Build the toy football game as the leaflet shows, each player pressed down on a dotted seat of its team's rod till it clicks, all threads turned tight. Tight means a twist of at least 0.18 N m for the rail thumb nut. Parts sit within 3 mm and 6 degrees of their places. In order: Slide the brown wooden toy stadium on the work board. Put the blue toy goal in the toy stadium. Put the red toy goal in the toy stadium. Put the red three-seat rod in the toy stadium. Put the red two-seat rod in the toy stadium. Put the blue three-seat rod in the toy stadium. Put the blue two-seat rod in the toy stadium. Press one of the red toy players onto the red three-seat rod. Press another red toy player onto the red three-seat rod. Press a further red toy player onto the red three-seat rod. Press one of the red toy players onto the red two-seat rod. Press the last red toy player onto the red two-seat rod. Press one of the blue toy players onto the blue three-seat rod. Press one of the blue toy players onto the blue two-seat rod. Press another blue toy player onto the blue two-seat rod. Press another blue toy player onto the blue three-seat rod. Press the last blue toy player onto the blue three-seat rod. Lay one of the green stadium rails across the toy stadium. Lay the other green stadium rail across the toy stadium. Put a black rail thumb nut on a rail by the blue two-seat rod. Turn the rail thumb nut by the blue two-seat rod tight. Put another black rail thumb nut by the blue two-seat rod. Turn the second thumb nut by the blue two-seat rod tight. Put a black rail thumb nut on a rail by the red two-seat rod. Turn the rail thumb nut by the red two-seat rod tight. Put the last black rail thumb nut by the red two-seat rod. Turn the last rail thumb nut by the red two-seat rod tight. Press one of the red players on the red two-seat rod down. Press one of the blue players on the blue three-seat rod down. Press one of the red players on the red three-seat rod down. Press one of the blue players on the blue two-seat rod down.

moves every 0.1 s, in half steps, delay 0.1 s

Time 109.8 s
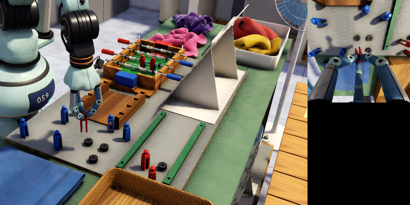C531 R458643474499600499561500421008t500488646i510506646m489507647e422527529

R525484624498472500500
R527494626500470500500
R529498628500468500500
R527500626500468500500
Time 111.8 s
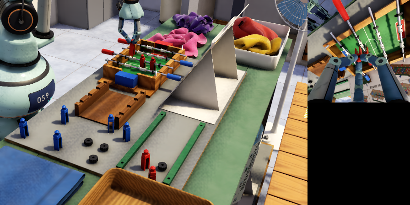C531 R486642604506600495599494514008t500489646i510506646m489507647e426521571

R503508508502498500500
hold
R500500500
hold
R500502500
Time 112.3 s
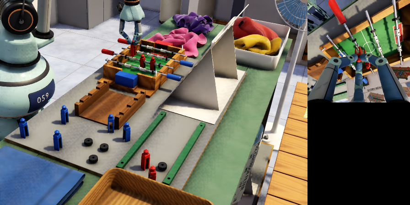C531 R486644606507600496599494515008t500489646i510506646m489507647e429522572

R500506502
R500514502
R498520500
R500526500
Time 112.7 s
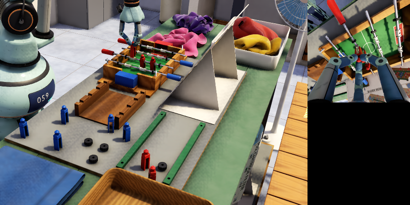C531 R486646606507600496599494515008t500489646i510506646m489507647e429523573

R500530500
R500532500
R500530500
R500524500t499511494i486492492m519489487
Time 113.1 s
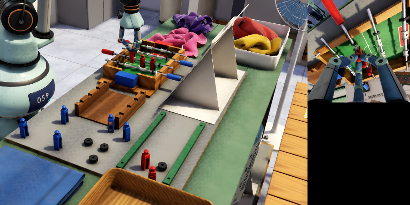C531 R486652606507600496599494515008t500489646i510506646m489506647e433525575

R500520500
R500516500
R500514500
R500510500
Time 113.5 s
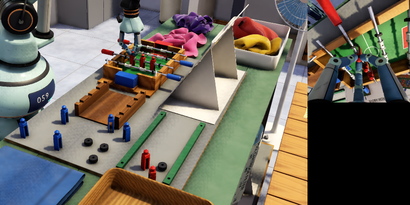C531 R486656606507600497599494515008t500489646i510506646m489507647e436527576

hold
R500504500
R500498500
R500496500
R500494500
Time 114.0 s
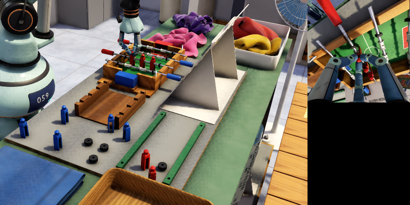C531 R486656606507600497599494515008t500488646i510506646m489507647e436527576

hold
hold
R502498500
hold
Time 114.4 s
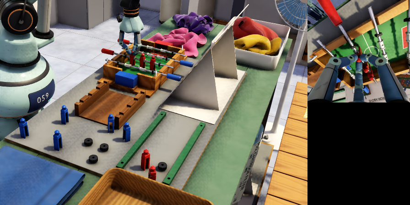C531 R486655606507600497599494515008t500488646i510506646m489507647e435526576

hold
hold
R500504500500504500500t499511495m518488487
R500506498500506500500
R500504498
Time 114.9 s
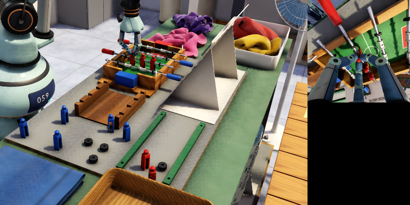C531 R486656606507600496599494513008t500488646i510506646m489507647e436527576

R500502500500502500500
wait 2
Rt499506497i493496496m510493494
Rt500501500i499500500m501500500
Rt500498500i502501500m498501500
Rt500496500i503502500m496502500
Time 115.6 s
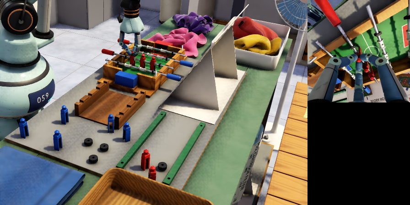C531 R486656606507600496599494512009t500488646i511506646m489507647e436527576

Rt500494500i504502500m495502500
Rt500494500i504503500m496502499
Ri503502500
Rt500499500
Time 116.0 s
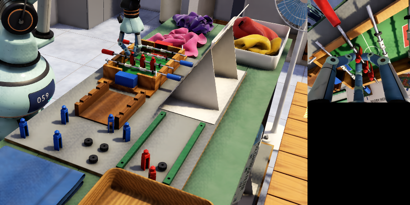C531 R486656606507600496599494512021t500481646i515509646m484509647e436527576

Rm500500501
hold
Rm501500500
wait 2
R500474498t500499500i501501500m498501500
R501452488
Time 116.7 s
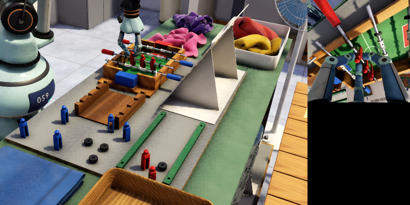C531 R486656606507600496599494512022t500481646i516509646m484510646e436527576

R504458448500502502500
R509478406500506502500
R512490383500508502500
R513496377500510502500
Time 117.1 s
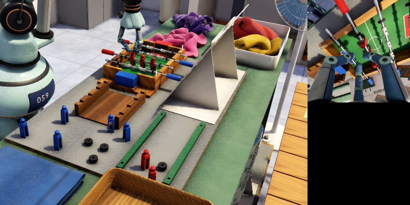C531 R488648592506600497599495509025t500480646i517510646m482511647e429522567

R513498373500512502500
R513500373500512502500
R513500375500512500500
R515500373500514502500
